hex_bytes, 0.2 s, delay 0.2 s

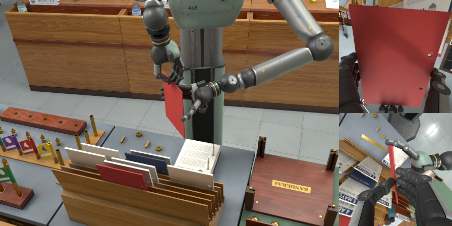R -39 721 1093, 14 99 7, 88 -16 45, 2, tips 0 -10 144, 23 9 147, 0 9 147, -23 9 147. L -37 835 1094, -90 6 -43, 44 2 -90, 126, tips 0 82 141, 23 -81 142, 0 -81 142, -23 -81 142. Base. Camera 1165, -4 62 78, 100 6 0

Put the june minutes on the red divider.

83162F8968BA7F56C0D5A8007DA80B80081E80080081E7FF80082A8009618407D7732A4F6F3000800800800800800800800800800800800800800800800
